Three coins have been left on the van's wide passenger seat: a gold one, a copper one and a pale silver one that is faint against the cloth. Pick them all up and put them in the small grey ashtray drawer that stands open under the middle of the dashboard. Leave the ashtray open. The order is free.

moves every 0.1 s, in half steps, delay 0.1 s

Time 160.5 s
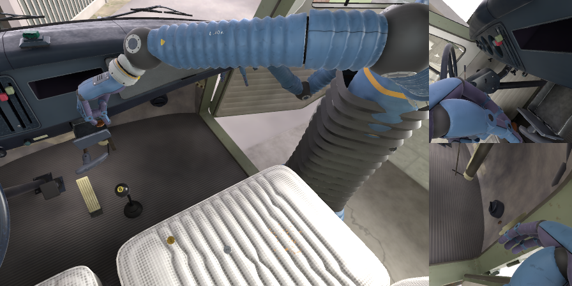C548 R546692537500600500403500525116t515473639i523611642m506611642r489611637e661714563 L432616370484599495595517528004t517472644i515441643m506465575r491467564e581546356

L442530543501520503500
L463552530502512501500
L484564516
L498566508
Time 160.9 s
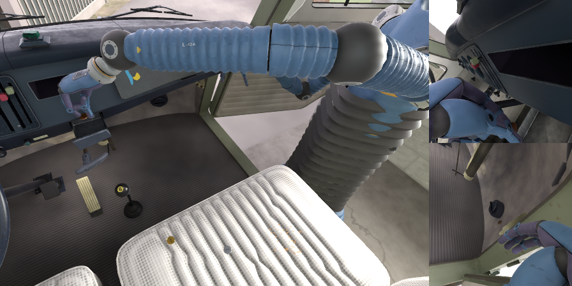C548 R546692538500600500403500525116t515473639i523611642m506611642r489611637e661714563 L421624378483599497597517516004t517472644i515441643m506465575r491467564e573557362

L502558505
L503540504
L504526505
L504516505
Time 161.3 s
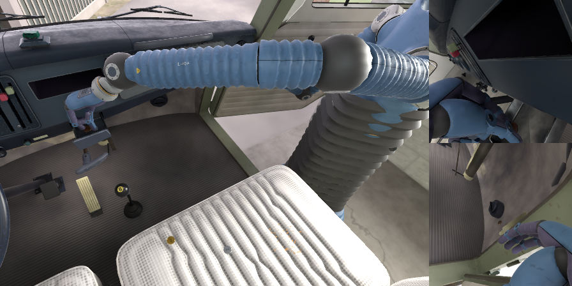C548 R546692537500600500403500525116t515473639i523611642m506611642r489611637e661714563 L420636378483599498597517516004t517472644i515441643m506465575r491467564e571560363

L505512503t499497500i500503499
L504504502t500499500i500501500m500500499
Lt500501500i500499500m500500499
Lm500500499
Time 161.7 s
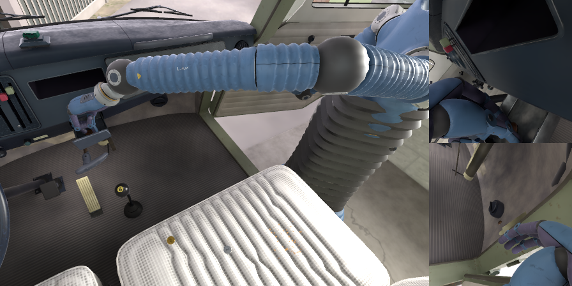C548 R546692538500600500403500525116t515473639i523611642m506611642r489611637e661714563 L420639379483599498597517516004t517472644i515441643m506465575r491467564e571561363

Lt500502500i500499500m500500499
Li500499500
Lt499504500i500497500
Lt499506500i500497500
